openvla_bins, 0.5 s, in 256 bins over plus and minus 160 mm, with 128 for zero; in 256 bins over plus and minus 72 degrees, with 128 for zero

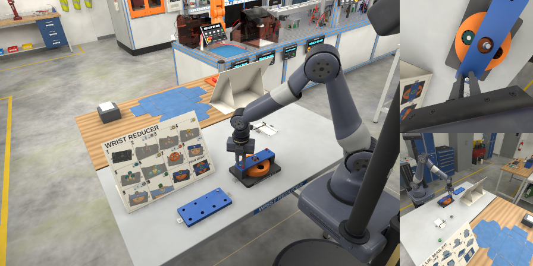R 176 129 1127, 8 82 57, 96 9 -27, 14. Base. Camera 834, -8 -83 -56

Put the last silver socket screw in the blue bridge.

125 112 115 127 124 125 33 128 128 128
